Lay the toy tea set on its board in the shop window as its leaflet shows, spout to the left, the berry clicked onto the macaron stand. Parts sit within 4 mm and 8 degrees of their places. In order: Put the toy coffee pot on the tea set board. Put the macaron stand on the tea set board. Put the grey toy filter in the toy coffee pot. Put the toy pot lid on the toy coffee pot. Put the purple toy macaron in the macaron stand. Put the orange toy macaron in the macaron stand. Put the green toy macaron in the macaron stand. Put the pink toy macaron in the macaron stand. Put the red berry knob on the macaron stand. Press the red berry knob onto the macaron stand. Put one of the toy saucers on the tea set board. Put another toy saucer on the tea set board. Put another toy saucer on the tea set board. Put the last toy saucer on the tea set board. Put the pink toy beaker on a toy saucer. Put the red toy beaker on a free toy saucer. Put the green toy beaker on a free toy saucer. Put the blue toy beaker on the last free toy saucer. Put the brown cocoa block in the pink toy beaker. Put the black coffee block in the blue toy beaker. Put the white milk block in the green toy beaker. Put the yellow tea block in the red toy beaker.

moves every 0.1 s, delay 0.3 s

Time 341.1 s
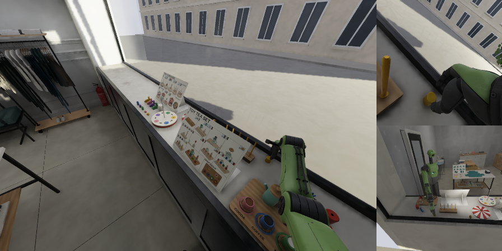C539 R622652366500600500559500581043t515518625i524575625m506576626r490540566e576605279

R500517501
R500511501
hold
hold
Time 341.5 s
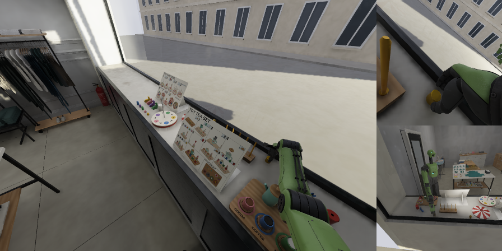C539 R622660366500600500558500581043t515518625i524575625m506576626r490540566e576603280

hold
hold
R500501500t500505500i500496500m500495500
Rm500494500
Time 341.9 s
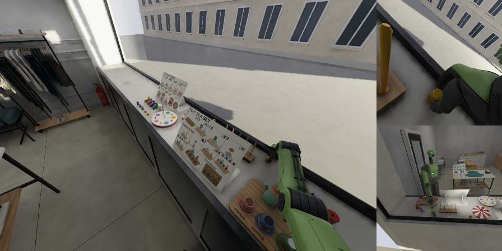C539 R622661366500600500558500582043t515518625i524575625m506576626r490540566e576603281

Rt500505500i500496500
Rt500505500i500496500m500494500
Rt500505500i500496500m500494500
Rt500505500i500496500m500494500
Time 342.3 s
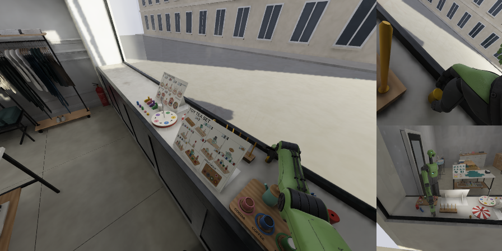C539 R622662366500600500558500582034t515522625i524572625m506571626r490540566e576603281

Rt500500499i500496500m500499499
Ri500496500
Rt500503499i500501500m500498499
Rt500509499i500499500m500496499r500500499
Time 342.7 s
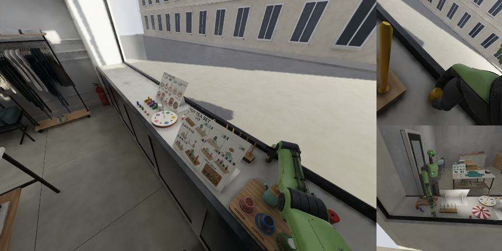C539 R622662366500600500558500582027t515525625i524568625m506567626r490540566e576603281

Rt501513498i499498499m500494499r500500497
Ri499496499m500494498
R500499500t500510498i499495499m500493498r500500497
R500492500r500500497
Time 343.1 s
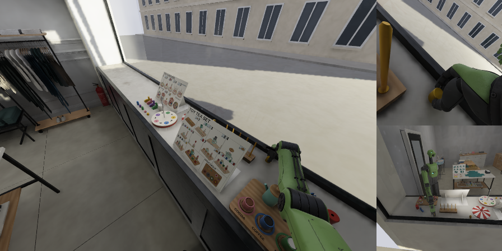C539 R622662366500600500558500582026t515526624i524567626m506567625r490540565e576603281

R500484500500501500500
R500472500t500511498r500500497
R500465500500501500500r500501497
R500462500t501512497
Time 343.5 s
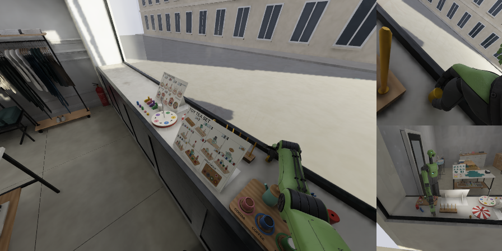C539 R622659366500600500558500581025t515526625i523567625m506566626r490540561e576604280

R499466500m500493497r500501498
R499473500r500501498
R500480501500501501500t500512497m500492497
R500490500i500495498r500501499
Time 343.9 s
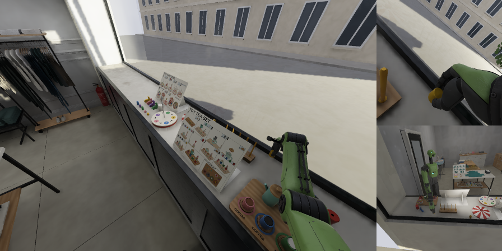C539 R622646366500600500559500581025t515526625i523567625m506566626r490541558e577604280

R500496500500500500500r500501499
hold
Rt500513497
Ri499495499 B499500499
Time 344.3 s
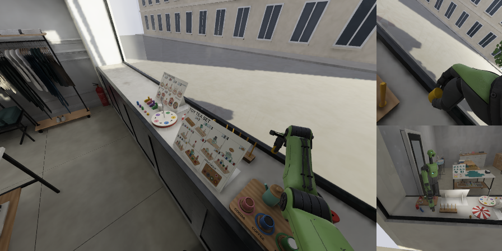C539 R622639366500600500560500580025t516526625i524566625m506566625r490542556e577602280

Rm500492497 B493500493
B481500483
B467501473
R500497494 B455501467
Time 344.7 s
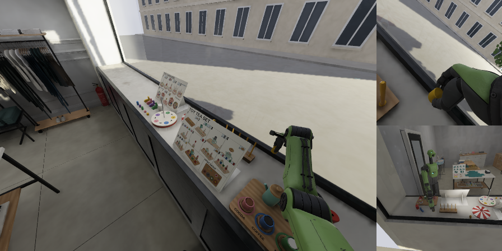C539 R622639366500600500560500580025t515526625i524566625m506566625r490543556e577602280

R499496495 B445501458
B439502451
B435502445
B435502444
